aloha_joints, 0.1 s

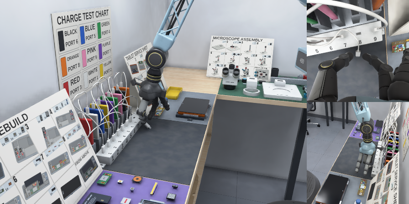R joints 5 55 -4 101 0 15 110, 754 -113 51, 15 -8 -99, -45 -89 0, 25, tips 0 -25 176, 30 125 157, 0 23 178, -30 125 157. Torso joints 597. Base. Camera 640 1054 574, 7 -93 -36, -100 -8 1
[0.086, 0.957, -0.071, 1.769, -0.003, 0.258, 1.915, 0.16, 0.000, -0.025, 0.176, 0.030, 0.125, 0.157, 0.000, 0.023, 0.178, -0.030, 0.125, 0.157, 0.597, 0.000, 0.000, 0.000]

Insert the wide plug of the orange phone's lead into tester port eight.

[0.088, 0.970, -0.070, 1.760, -0.002, 0.254, 1.913, 0.17, 0.000, -0.025, 0.176, 0.030, 0.125, 0.157, 0.000, 0.023, 0.178, -0.030, 0.125, 0.157, 0.597, 0.000, 0.000, 0.000]
